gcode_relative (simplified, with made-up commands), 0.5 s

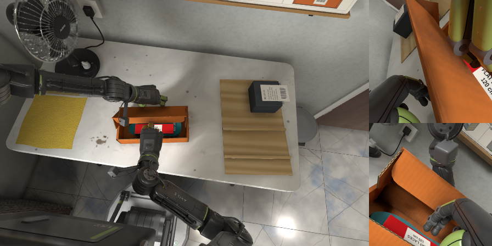R 373 -34 78, 41 7 -91, 90 13 41, 32, tips 15 24 124, 24 70 125, 6 73 126, -10 41 66, -21 39 60. L 518 -12 54, 22 8 -97, -28 96 2, 63, tips 16 -8 124, 24 -85 126, 7 -85 125, -10 -40 66, -22 -39 59. Base. Camera 173 -187 809, 35 4 -94, 14 -99 1

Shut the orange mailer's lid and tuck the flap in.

T1 G91 G1 X-41.6 Y-5.3 Z2.7 A-0.2 B1.6 C-0.1 S43.3
T1 M100 (thumb) 0.1 -5.1 0.0
T1 M100 (index) 0.0 4.4 -0.1
T1 M100 (middle) 0.2 5.2 -1.6
T2 G91 G1 X0.0 Y0.0 Z0.0 A0.0 B0.0 C0.0 S63.0
T2 M100 (thumb) -0.8 -1.0 0.0
T2 M100 (index) 0.8 -1.2 -1.0
